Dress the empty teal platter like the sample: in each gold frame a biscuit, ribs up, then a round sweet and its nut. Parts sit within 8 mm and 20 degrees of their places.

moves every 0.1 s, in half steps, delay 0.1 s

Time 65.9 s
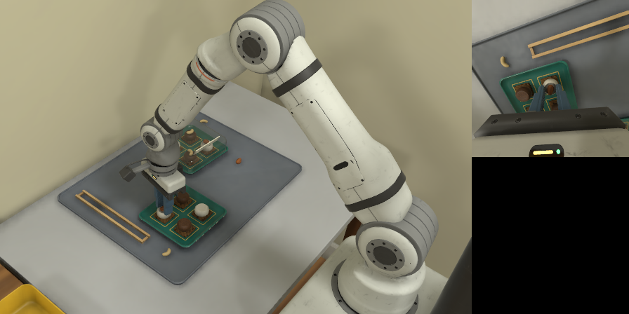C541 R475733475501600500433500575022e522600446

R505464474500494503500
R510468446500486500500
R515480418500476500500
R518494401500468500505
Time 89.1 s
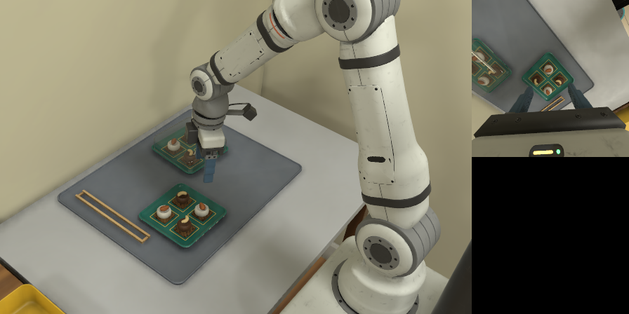C541 R499700476498600500527500404080e552577433

hold
hold
hold
hold
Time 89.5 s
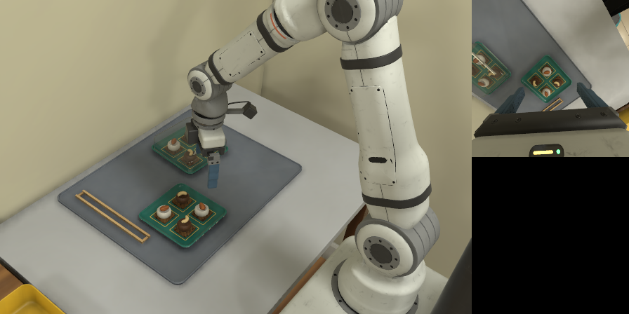C541 R499699476500600500527500404110e552577433

hold
hold
hold
hold
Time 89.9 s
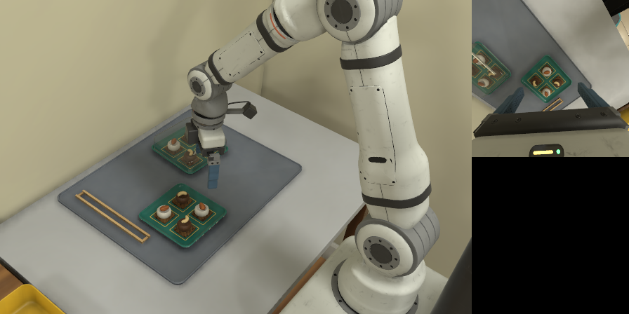C541 R499699476500600500527500404110e552577433

hold
hold
hold
hold
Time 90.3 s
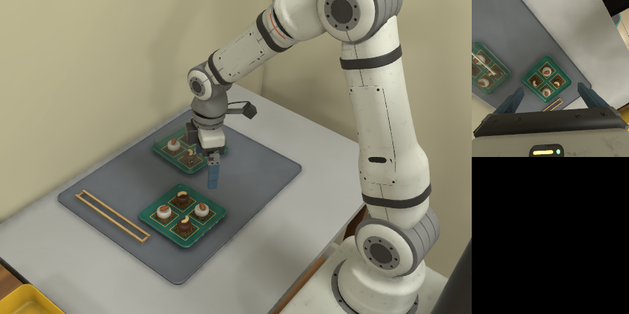C541 R499699476500600500527500404110e552577433

done
